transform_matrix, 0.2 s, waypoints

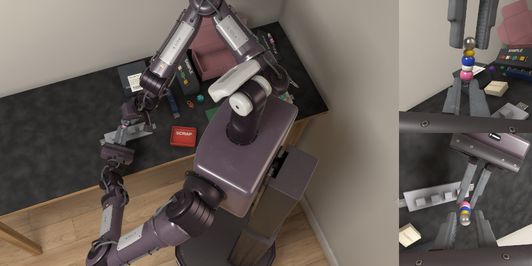R 483 -23 206, 42 21 -88, 53 73 42, 25. L 505 -3 149, 40 -91 3, -81 -37 -45, 11. Base. Camera -70 465 1521, 21 -39 -90, -87 -50 2
right matrix: -0.735 0.535 0.418 0.483 0.650 0.731 0.207 -0.023 -0.195 0.424 -0.885 0.206; gripper: 0.025
left matrix: -0.422 -0.811 0.405 0.505 -0.160 -0.373 -0.914 -0.003 0.892 -0.451 0.027 0.149; gripper: 0.011
base: 0.000 0.000 0.000

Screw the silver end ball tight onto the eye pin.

right matrix: -0.730 0.541 0.419 0.483 0.656 0.727 0.203 -0.024 -0.195 0.422 -0.885 0.207; gripper: 0.020
left matrix: -0.422 -0.811 0.405 0.505 -0.160 -0.373 -0.914 -0.003 0.892 -0.451 0.028 0.149; gripper: 0.000
